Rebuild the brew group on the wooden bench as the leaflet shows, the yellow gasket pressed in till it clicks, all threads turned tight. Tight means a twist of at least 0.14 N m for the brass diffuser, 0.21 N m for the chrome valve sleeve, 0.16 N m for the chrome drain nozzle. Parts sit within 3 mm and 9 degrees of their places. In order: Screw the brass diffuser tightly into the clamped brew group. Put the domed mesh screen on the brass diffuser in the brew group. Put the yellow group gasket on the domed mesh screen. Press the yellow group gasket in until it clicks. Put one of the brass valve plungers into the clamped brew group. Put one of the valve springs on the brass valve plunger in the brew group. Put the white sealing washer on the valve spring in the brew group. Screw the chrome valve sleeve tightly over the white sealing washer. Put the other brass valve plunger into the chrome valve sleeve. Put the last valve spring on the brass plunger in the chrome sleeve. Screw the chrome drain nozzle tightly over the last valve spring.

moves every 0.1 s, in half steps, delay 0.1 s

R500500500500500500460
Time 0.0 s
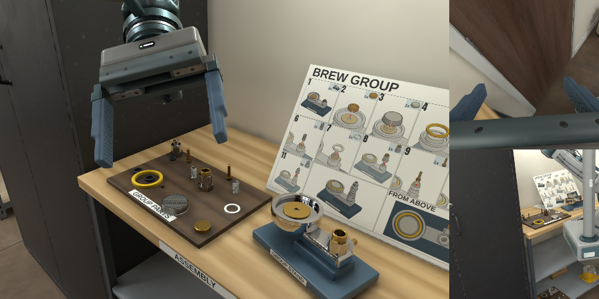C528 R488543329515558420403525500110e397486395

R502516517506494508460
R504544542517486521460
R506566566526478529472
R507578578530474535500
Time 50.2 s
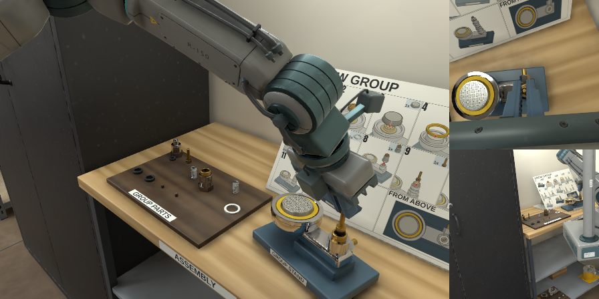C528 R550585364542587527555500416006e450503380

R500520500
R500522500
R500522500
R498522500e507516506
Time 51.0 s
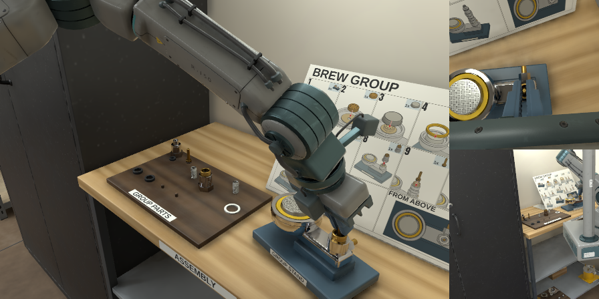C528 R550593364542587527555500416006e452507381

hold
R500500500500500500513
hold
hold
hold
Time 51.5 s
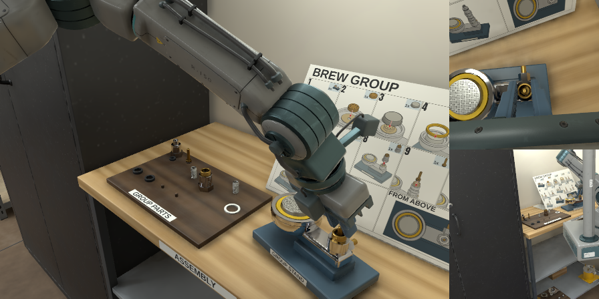C528 R550593364542587527555500416019e452507381

R498490501
R497470505500498500500
R483464527500492502500
R463474557500482502500
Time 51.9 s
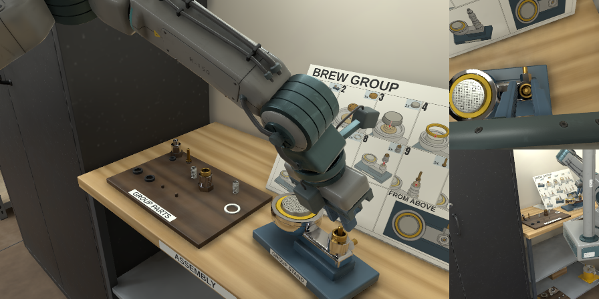C528 R549589364542587528555500417019e451505381

R447490579498476501515e455480530
R441500586498474501500e452486533
R441506588500474502500e455488530
R441506588500474502500e456488526
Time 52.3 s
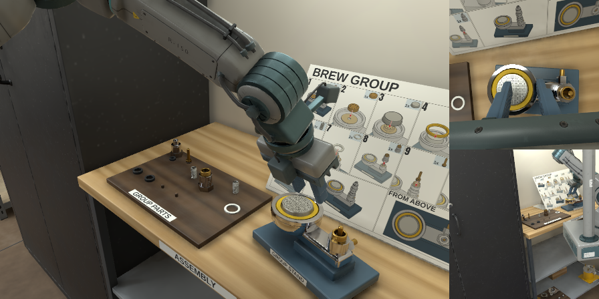C528 R538588381535587533569499428034e442500386

R438506590500472502500e457488524
R438508590500472502500e459490523
R441510588502474500500e462492521
R443510587502474499500e462496519
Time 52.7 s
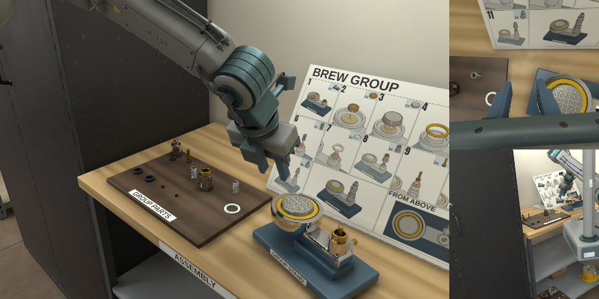C528 R525589400527588539582500443034e433498391

R446516581502476499500e468500519
R453520571502478500500e475504516
R461526556502482500500
R468532544502486500500
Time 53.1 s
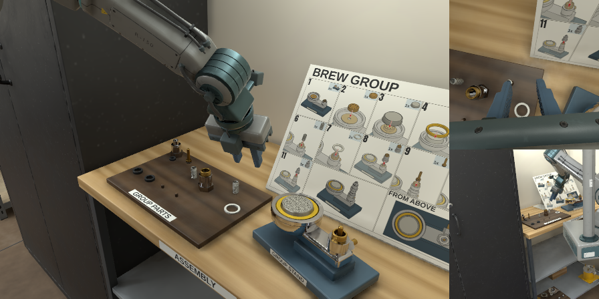C528 R514593416521587545590500457034e426498395

R478536531502490499500
R486540521
R494532509500498500500
R498516501
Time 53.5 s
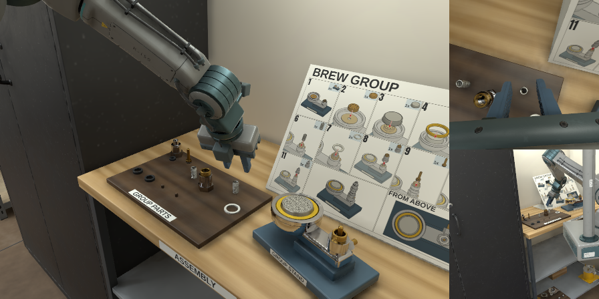C528 R509601423519586547593500463034e425501398

R500502500
hold
hold
R500514500
R499528498e506520510
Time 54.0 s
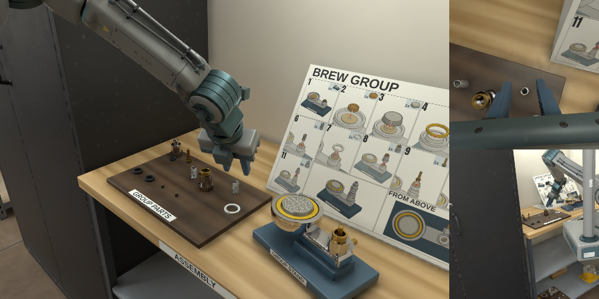C528 R509602423518587547593500463034e426502398

R499534498
R498530500
R498518500
hold
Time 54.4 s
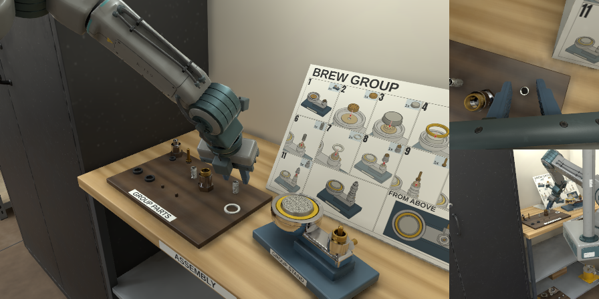C528 R509608423518587547593500463034e427506400

R500500498
hold
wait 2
R500500500500498500466
hold
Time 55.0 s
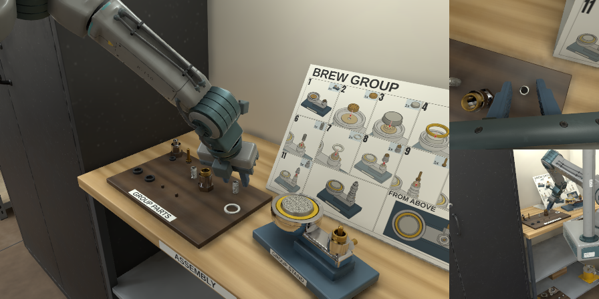C528 R509609422518587547593500463034e427506400

R500500500500500500500
hold
hold
hold
R500476498
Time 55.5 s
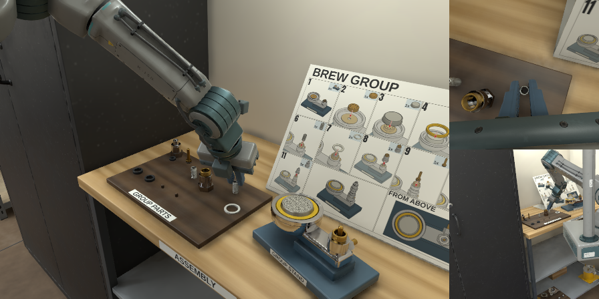C528 R509609422518587547593500464013e428506400

R503450495500502500500
R509430482500504500500e483464485
R518426469498508501500
R529432452498514501500
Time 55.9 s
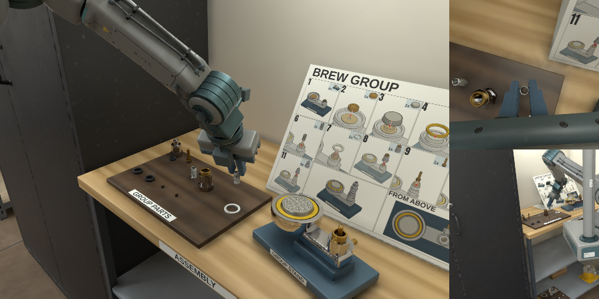C528 R510600421519587546593500462013e425501398

R539440434498520501500
R548452417500524502500e519482476
R554462410498526501500e526492480
R557474407498526500500e532498479
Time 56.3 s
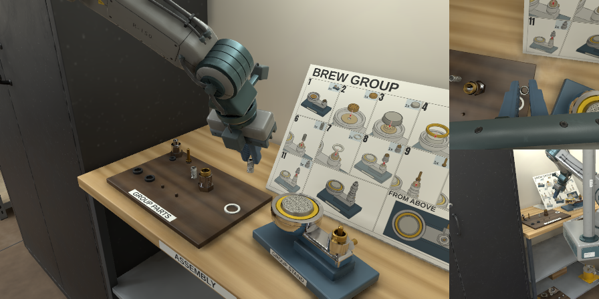C528 R518587408524587542587501450013e427495392

R557478405498528500500e535500476
R558482403500528500500e539504477
R558482403500528498500e541506475
R557484405500528498500e542508473
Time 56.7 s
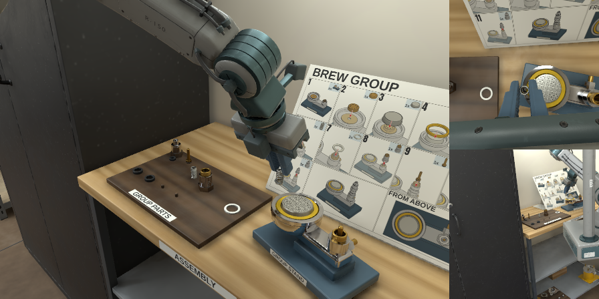C528 R530582387531588536575500434013e434495387

R557486407500528498500e542510473
R548494417500524498500e539512475
R539504434501518496500e534514480
R528516454500514498500
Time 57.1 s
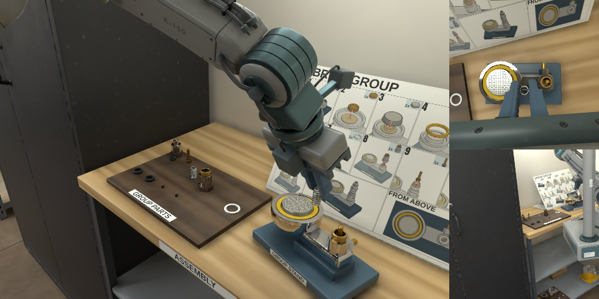C528 R542579368539587530561500421013e443497382

R518524471500508498500
R507520487
R501508496500502500500
hold
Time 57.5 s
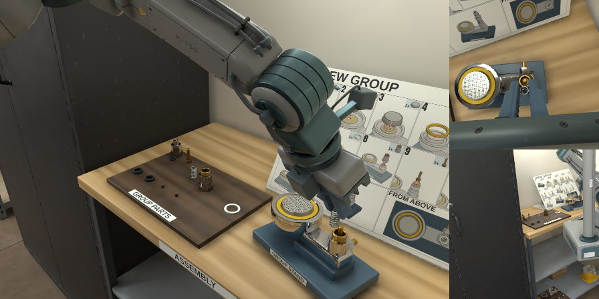C528 R546583361542587528555500417013e448500380

hold
R511500507
R521500514
R519502513
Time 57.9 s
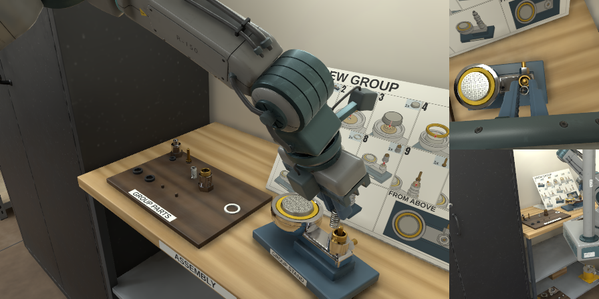C528 R547583362542587527555500416013e448500380

R512504509
R505506503
R502510500
R500518500
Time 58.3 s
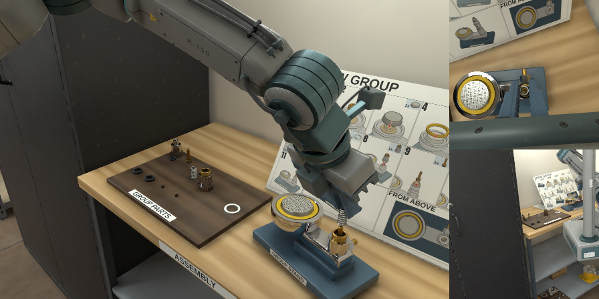C528 R550584364542587527555500416013e449502380

R498522500
R500526500e507516506
R500526498e507516506
R500526500e507514504
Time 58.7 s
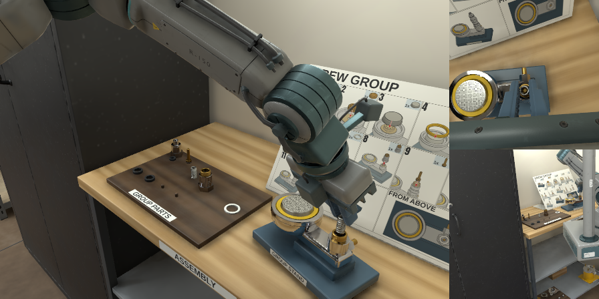C528 R550589364542587527555500416013e451504380

R500524500e508512502
R500514500
hold
hold
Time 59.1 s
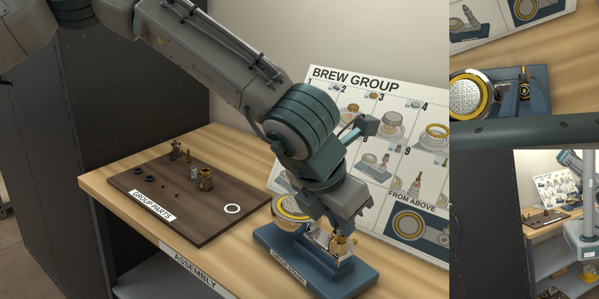C528 R550593364542587527555500416013e452507381

hold
R500500500500500500512
hold
hold
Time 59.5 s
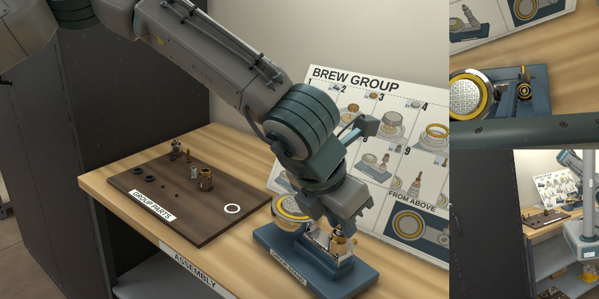C528 R550593363542587527555500416025e452507381

hold
R500492500
R498474501500498500500
R489458512500494500500
R467458533498486501500
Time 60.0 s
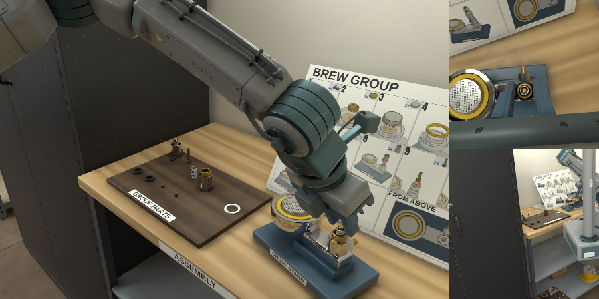C528 R550591364542587527555500417025e451505381

R447470553495476503525e458472520
R433488568495468505500e454476526
R428504575497464505500e455480524
R427512576497464503500e455480522
